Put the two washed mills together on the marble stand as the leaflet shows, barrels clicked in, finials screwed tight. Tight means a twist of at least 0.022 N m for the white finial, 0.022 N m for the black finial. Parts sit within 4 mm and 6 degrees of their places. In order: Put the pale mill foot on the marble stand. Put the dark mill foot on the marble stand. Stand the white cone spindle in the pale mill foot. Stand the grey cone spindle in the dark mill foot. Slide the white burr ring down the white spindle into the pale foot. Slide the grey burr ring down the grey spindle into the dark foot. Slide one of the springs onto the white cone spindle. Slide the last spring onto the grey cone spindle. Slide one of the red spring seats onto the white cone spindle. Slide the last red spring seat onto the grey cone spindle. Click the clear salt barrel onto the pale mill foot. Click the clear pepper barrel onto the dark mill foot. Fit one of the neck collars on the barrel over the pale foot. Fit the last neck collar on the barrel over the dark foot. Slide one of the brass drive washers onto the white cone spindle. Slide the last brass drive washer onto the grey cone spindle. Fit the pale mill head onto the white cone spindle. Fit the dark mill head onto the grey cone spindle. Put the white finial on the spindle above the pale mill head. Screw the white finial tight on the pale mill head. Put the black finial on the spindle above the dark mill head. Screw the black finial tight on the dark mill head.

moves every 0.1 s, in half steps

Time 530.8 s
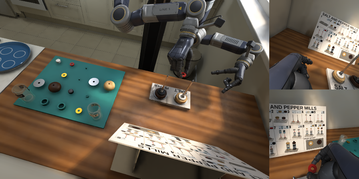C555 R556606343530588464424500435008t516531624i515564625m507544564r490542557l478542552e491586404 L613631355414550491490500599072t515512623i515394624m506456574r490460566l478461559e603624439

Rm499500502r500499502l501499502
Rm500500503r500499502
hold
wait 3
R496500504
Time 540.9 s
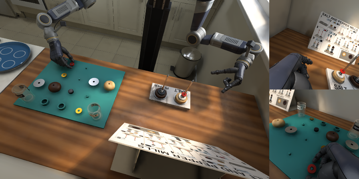C555 R419650393547588500500500400020t515522624i515572625m506544574r490540566l479539560e433601484 L612631355414550491490500599072t515512623i515394624m506456574r490460566l478461559e603624439

hold
Rt500504500i500497500
Rt500505500i500490500
Ri500493500
Rt499504500i500495500
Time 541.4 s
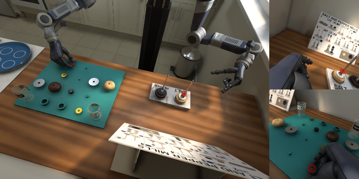C555 R419650393547588500500500400013t516526624i515565625m506544574r490540566l479539560e433601484 L612631355414550491490500599072t515512623i515394624m506456574r490460566l478461559e603624439

Rt499504500i500497500
Rt499504500
Rt500503499i500496499m500500499
Rt500505498i501494498m500500497r500500498l500500498
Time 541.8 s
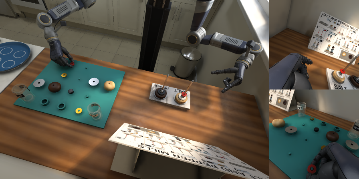C555 R419650393547588500500500400010t516529625i515564626m506544574r490540566l479539560e433601484 L612631355414550491490500599072t515512623i515394624m506456574r490460566l478461559e603624439

Rt500503499i501496499r500500497
Rt500504499i501496499m500500497r500500497l501500497
Ri500496499m500500497r500501498
Rr500501498l500501498
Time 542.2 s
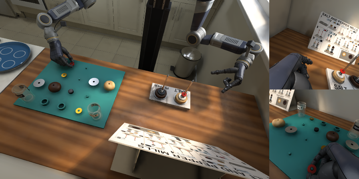C555 R419650393547588500500500400009t516529624i516563625m506544570r490540562l479539557e433601484 L612631355414550491490500599072t515512623i515394624m506456574r490460566l478461559e603624439

hold
R502496502
R504480500
R510460498
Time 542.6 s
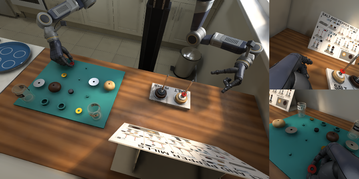C555 R419648392547588500500500400009t516529624i515563625m506544569r490541561l478540555e433601484 L612631355414550491490500599072t515512623i515394624m506456574r490460566l478461559e603624439

R530442490e490486510
R550436480e490486508
R570444473e496494502
R584454469500502498500e502502498
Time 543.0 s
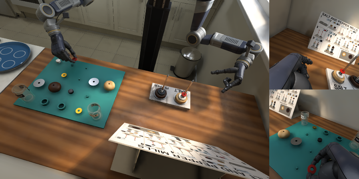C555 R429636388546589500500500400009t516529624i515563625m506544569r490541561l478540555e431598486 L612631355414550491490500599072t515512623i515394624m506456574r490460566l478461559e603624439

R590462467500512498500e510510500
R592466467500524500500e516516502
R594468467498530500500e516518498
R594468467498532500500
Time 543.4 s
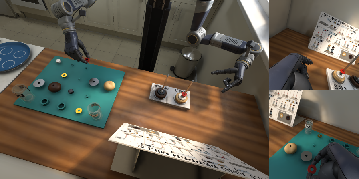C555 R449628381546589493485500401009t516529624i515563625m506544569r490541561l478540555e434601486 L612631355414550491490500599072t515512623i515394624m506456574r490460566l478461559e603624439

R594468467500530498500t500506499i501495499m500500498r500501499l501500499
R592468465500530498500t500507499i501494499r500501498l500500498
R592468465500532500500t500508498i501493498m500500497r500501498l500501498
R592468467498532500500i501492497m500500497r500501498l500501498
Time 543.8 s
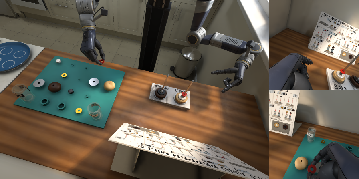C555 R469622372543589483463500407009t515529624i516563625m506544567r490542559l478541554e437606476 L612631355414550491490500599072t515512623i515394624m506456574r490460566l478461559e603624439

R590468467498532500500t501508498i501491497r500501498l500501498e519518410
R590468467500532500500i501492498m500501498r500501498e517508392
R592468465500532500500m500501498r499501498e525498378
R592468465500530500500e535486370
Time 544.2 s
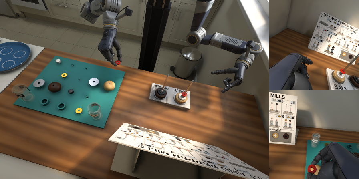C555 R489615364538589473443500418009t516529624i516562625m506545564r490543557l478542552e442609454 L613631355414550491490500599072t515512623i515394624m506456574r490460566l478461559e603624439

R594468465498530500500e545476366
R596468467498530500500e559468368
R598472467498524498500e569464381
R598476469500516498500e575464399
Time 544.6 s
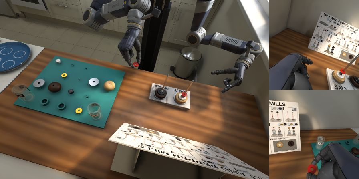C555 R509608356532588465426500432009t516529624i516562625m506545563r489543557l478542552e454602426 L613631355414550491490500599072t515512623i515394624m506456574r490460566l478461559e603624439

R592482473500508500500e573466423
R584488477e566470442
R566496482e550480462
R546500490e536488478
